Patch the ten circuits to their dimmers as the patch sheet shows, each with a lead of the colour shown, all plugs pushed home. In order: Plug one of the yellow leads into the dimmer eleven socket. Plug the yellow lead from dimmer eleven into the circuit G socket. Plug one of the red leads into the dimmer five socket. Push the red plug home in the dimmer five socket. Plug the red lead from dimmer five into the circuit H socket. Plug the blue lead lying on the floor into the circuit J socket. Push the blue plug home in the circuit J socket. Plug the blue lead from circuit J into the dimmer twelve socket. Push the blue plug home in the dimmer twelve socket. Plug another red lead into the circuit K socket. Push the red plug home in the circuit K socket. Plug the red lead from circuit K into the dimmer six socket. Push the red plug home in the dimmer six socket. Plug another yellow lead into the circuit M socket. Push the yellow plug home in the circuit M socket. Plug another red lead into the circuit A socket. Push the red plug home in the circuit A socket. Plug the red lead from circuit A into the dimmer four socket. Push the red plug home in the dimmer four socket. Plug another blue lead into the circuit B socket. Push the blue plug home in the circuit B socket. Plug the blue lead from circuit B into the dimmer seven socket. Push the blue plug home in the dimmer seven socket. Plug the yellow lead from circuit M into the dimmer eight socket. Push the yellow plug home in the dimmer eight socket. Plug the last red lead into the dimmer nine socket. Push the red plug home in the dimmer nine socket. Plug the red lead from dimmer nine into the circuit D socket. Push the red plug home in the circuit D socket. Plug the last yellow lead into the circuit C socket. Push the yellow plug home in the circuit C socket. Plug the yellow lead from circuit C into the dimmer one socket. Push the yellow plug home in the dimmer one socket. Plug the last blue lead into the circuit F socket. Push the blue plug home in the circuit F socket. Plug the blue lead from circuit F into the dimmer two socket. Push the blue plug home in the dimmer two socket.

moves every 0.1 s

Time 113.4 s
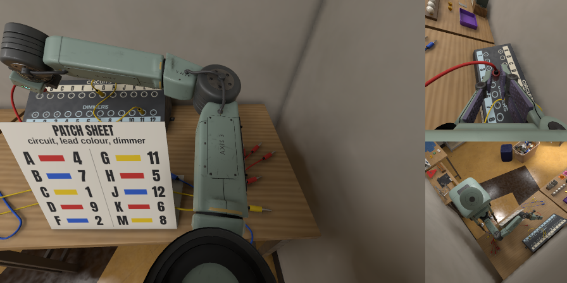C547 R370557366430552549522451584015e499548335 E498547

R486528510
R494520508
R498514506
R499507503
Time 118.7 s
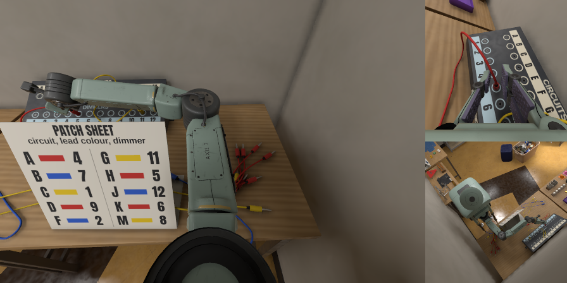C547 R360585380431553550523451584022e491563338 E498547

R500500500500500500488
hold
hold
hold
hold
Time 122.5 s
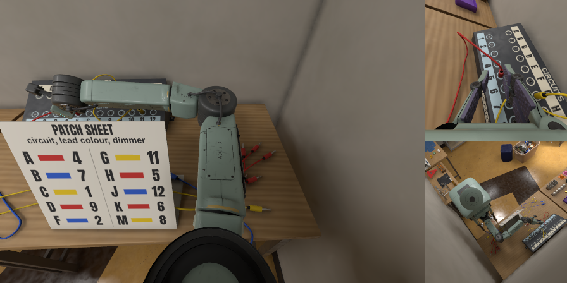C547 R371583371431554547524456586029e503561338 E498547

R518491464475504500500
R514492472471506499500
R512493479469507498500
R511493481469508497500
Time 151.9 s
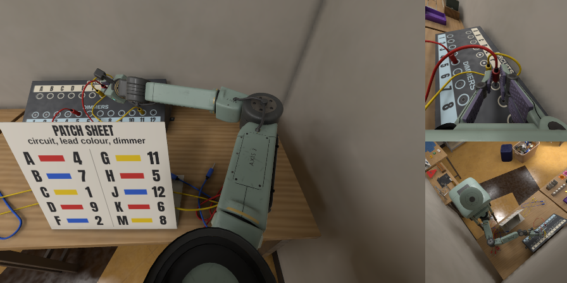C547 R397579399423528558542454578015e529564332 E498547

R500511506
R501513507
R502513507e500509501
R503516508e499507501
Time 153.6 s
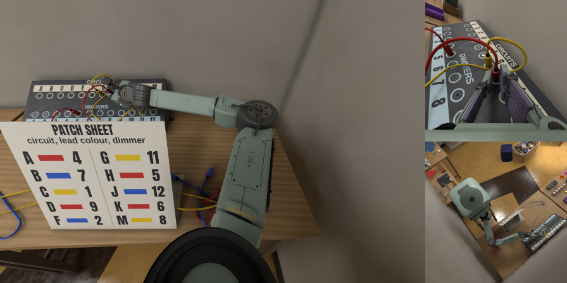C547 R397586403423527558542454578016e528569333 E498547

hold
hold
hold
hold
R501500500
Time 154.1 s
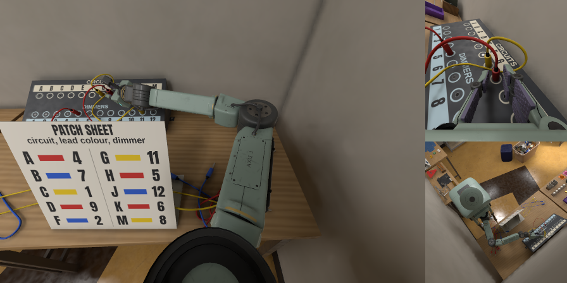C547 R397586403423527558542454578028e528569333 E498547

R505499496
R511496492
R518490483e522495491
R523484476501500499500e527485487
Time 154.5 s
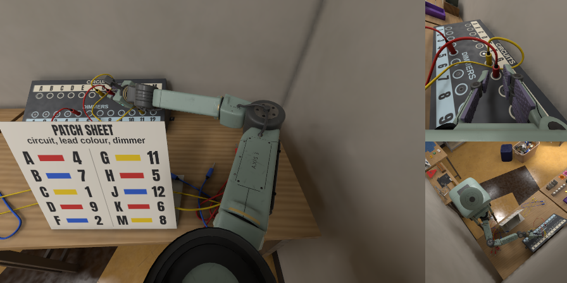C547 R402584399423527558542454578028e533568331 E498547

R522478473505499492500
R517474475508499483500
R513470477509497480500e504437479
R514464478509495481500e506456480
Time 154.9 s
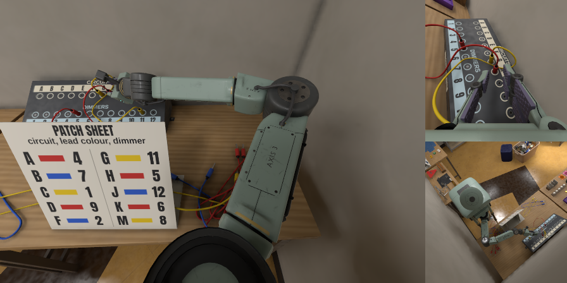C547 R409575389428535560533441574028e539547323 E498547

R518459480508494489500e517489485
R521453482508492496500e525506487
R523453485510490500500e528505483
R524453487514489501500
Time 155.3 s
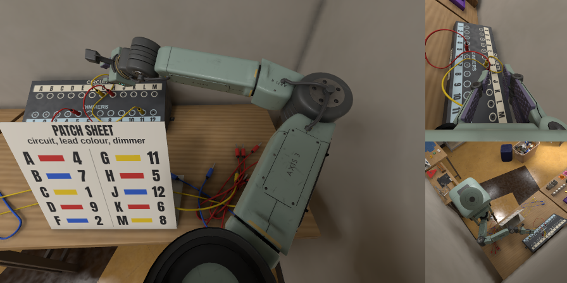C547 R419554380426536556515427566028e549544316 E498547

R521459490517488499500
R519465494519488495500
R516470496520489492500
R515473496520489491500
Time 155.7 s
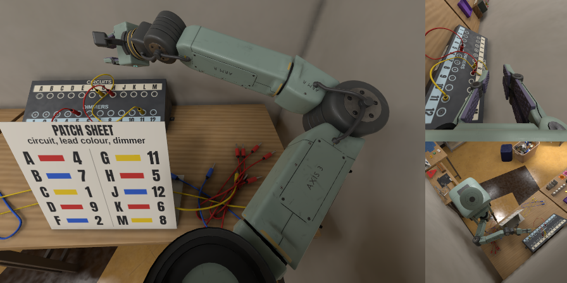C547 R427538376418526551499411545028e557545309 E498547

R514474497520490490500
R514473498519491489500
R512473498515493491500
R510475498511495494500
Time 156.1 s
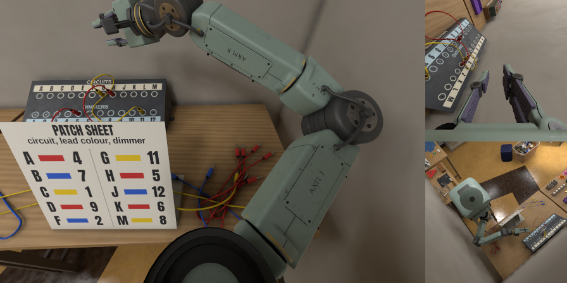C547 R433527375416526547482404521028e558549310 E498547

R506481499506498497500
R503486500503499499500
R501493500
hold
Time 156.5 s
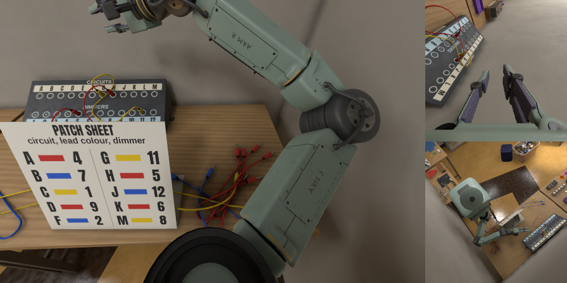C547 R435519375415526546477403512028e557548310 E498547

hold
B497501500
B489505500
B478511500
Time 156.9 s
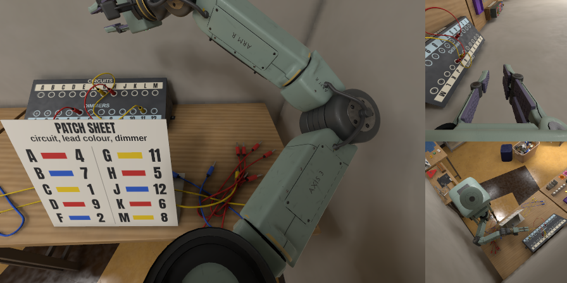C547 R435520375415526546478403512028e557548311 E498547

B468516500
B458520500
B451523500
B446525499
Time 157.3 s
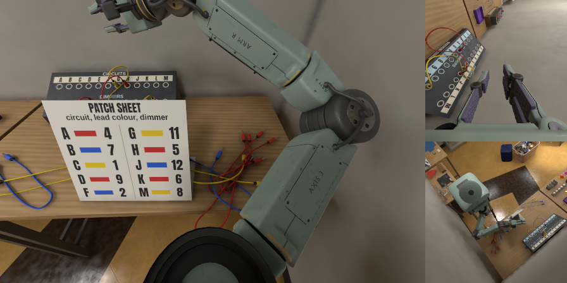C547 R435520375415526546477403512028e558548313 E498547

B444526499
B444526500
B447525500
B452523500
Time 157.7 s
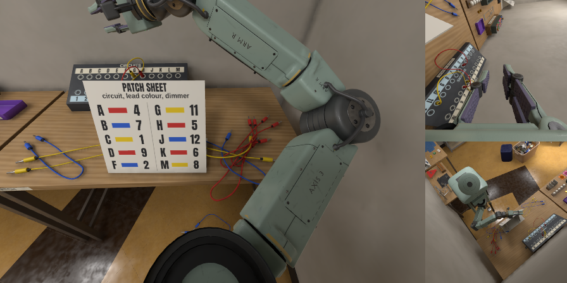C547 R435519375415526546477403512028e557548310 E498547

B458520500
B467515500
B478510499
B489505500
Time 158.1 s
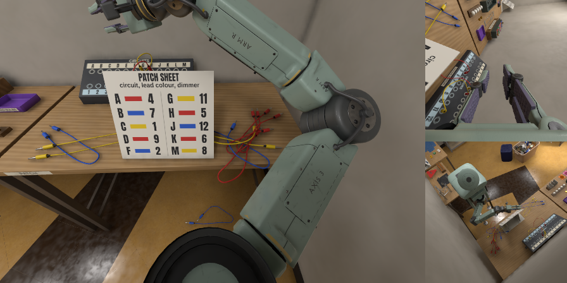C547 R435519375415526547477403512028e558548311 E498547

hold
hold
hold
hold
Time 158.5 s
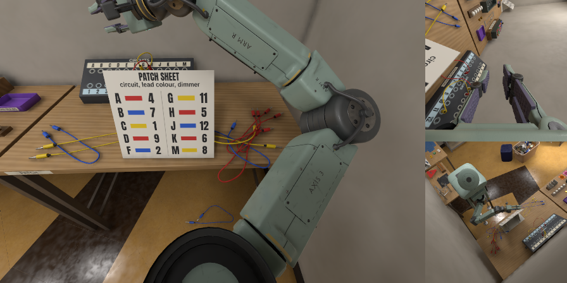C547 R435520375415526546477403512028e557548310 E498547

hold
hold
E502500
E516503
E540507
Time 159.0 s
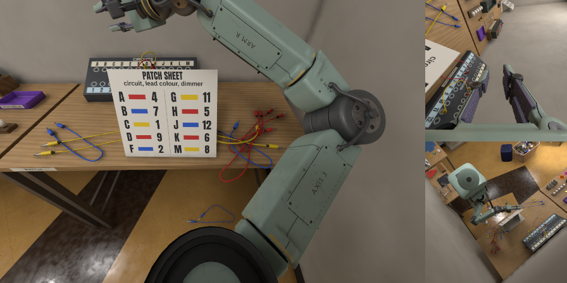C548 R440519377417526549478403513028e560548308 E500547

E571512
E602517
E628522
E647525
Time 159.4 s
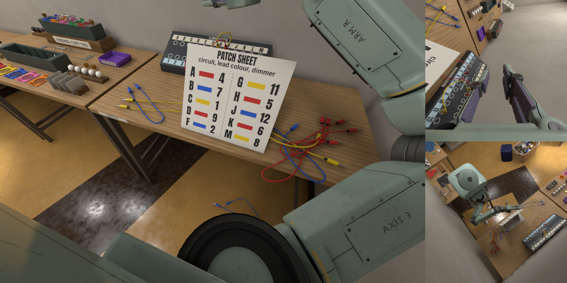C552 R509518388447526581486403521028e587547274 E526552

E656527
E658527
E651526
E636523
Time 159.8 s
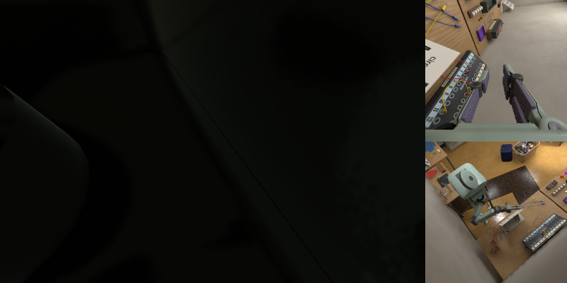C559 R605516348510526596502403526028e594545210 E565558

E612519
E583514
E550509
hold
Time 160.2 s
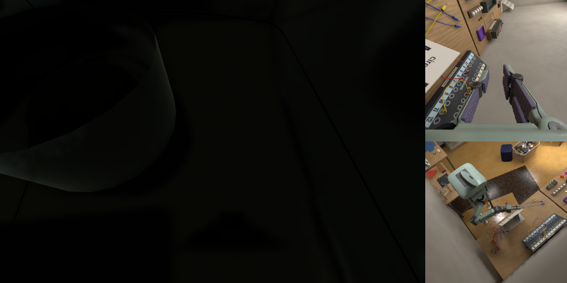C562 R637515307541526588511403523028e580544181 E584562

hold
hold
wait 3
E500498
E500483
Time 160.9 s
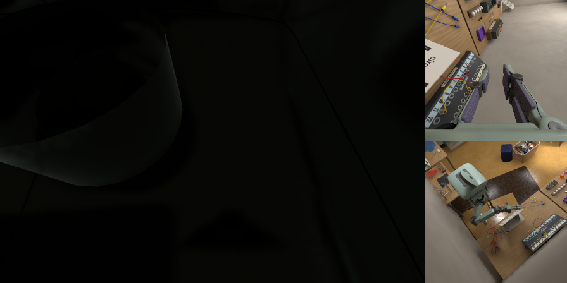C562 R639515302544526586511403523028e578544178 E586562

E500455
E500425
E500406
E500408
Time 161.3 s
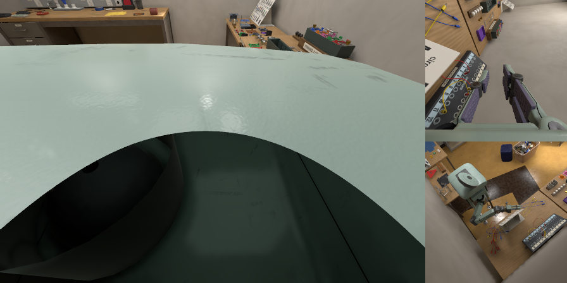C544 R639521297543526586511403523028e578549173 E586544

E500430
hold
hold
hold
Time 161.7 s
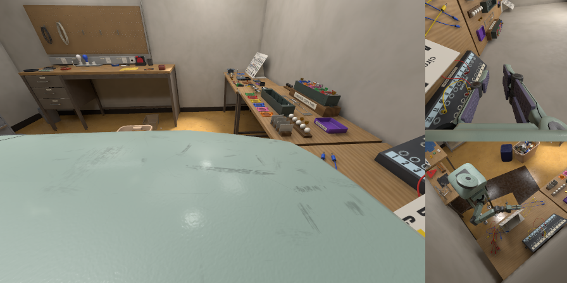C533 R639524296543526586511403523028e579553171 E586533

hold
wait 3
E494501
E475504
E447508
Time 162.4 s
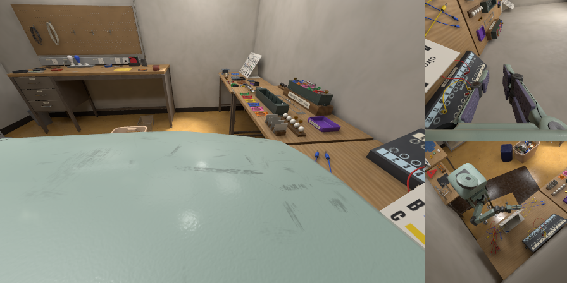C533 R637524300541526588511403523028e580553174 E584533

E416513
E387518
E364522
E348524
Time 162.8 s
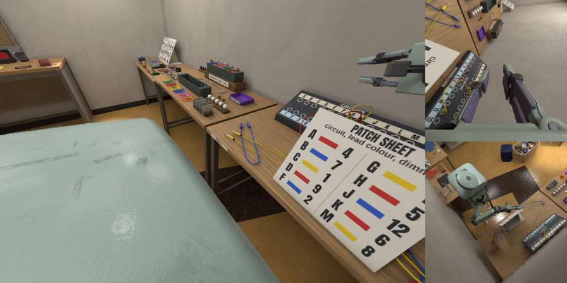C538 R583523360492526596498403526028e596551223 E554538

E341525
E343525
E353524
E373521
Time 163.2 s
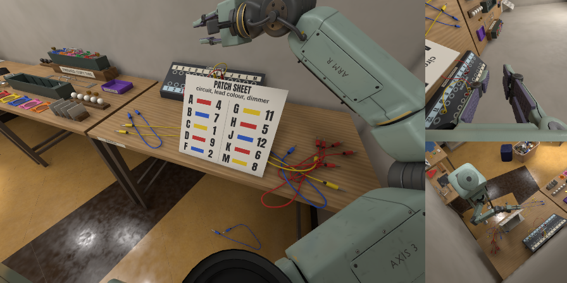C544 R482520386434526570482403518028e579549287 E516544

E398516
E430511
hold
hold
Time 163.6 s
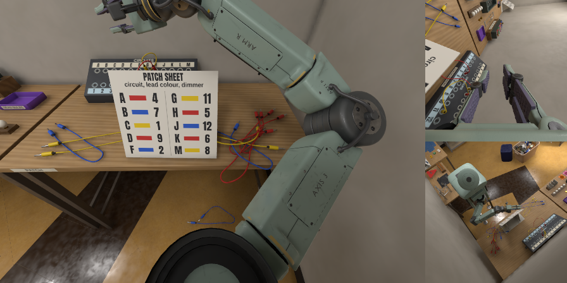C547 R438520376416526548478403513028e559548309 E499547

hold
hold
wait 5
B498500500
B495501500
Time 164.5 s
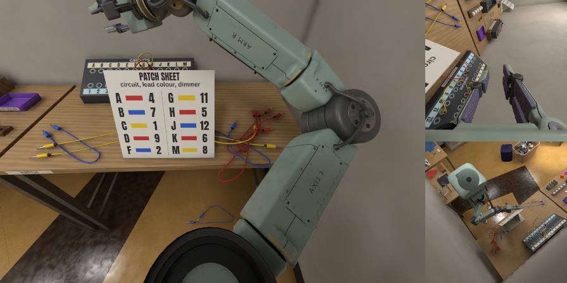C547 R435520375415526547477403512028e557548310 E498547

B493502500
B492502500
B492502500
B491502500
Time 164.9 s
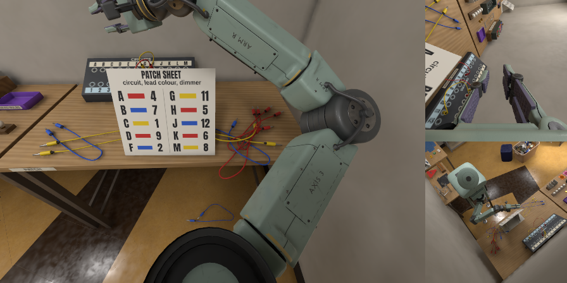C547 R435520375415526547477403512028e557548310 E498547

B490502500
B490502499
B491502499
B491502500
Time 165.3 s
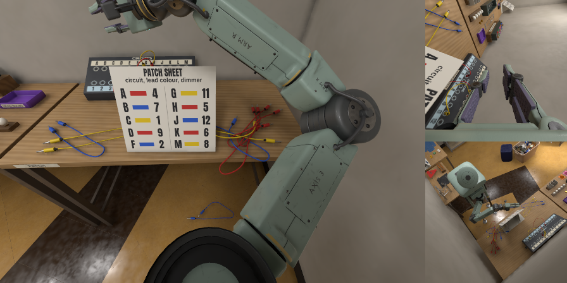C547 R435520375415526547477403512028e557548310 E498547

B492502500
B493501500
B494501500
B495501500
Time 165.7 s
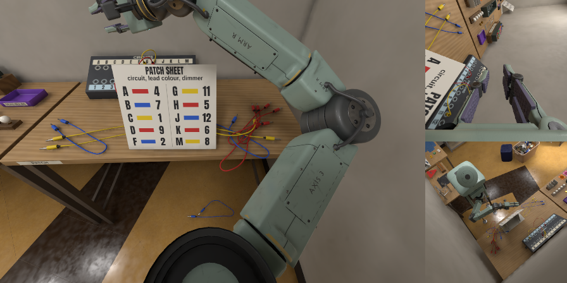C547 R435520375415526547477403512028e557548310 E498547

hold
hold
hold
hold
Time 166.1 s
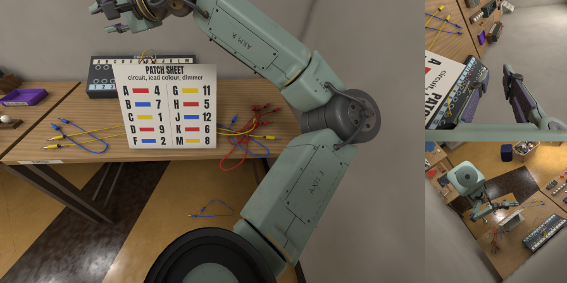C547 R435520375415526547477403512028e557548310 E498547

hold
hold
hold
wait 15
R500501495
